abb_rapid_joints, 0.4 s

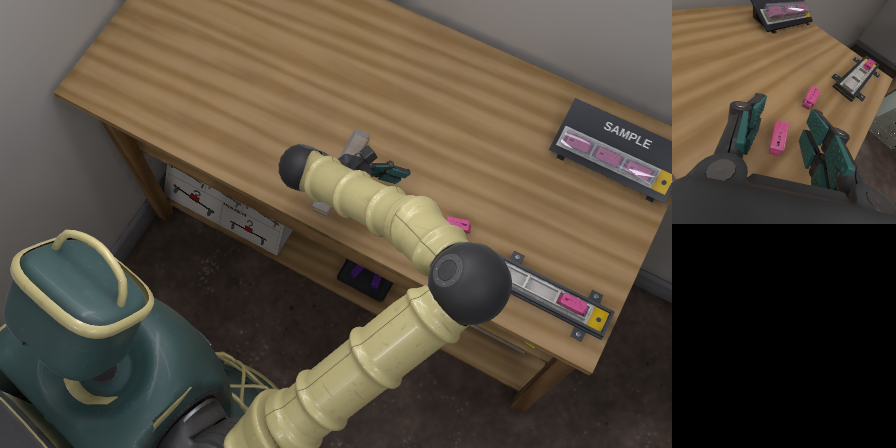R joints 127 18 55 123 75 95 141, 675 -80 76, 58 -55 -60, -69 -73 1, 56. Torso joints 491. Camera 123 -471 1567, 26 27 -93, 67 -74 -3
MoveAbsJ [127.0,17.8,55.0,122.9,74.7,95.1,140.7], vmax, fine, tool0;
g_MoveTo 55.6;
Set_torso [491.4];

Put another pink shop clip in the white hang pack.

MoveAbsJ [125.9,18.1,53.5,123.0,72.9,94.4,141.4], vmax, fine, tool0;
g_MoveTo 45.6;
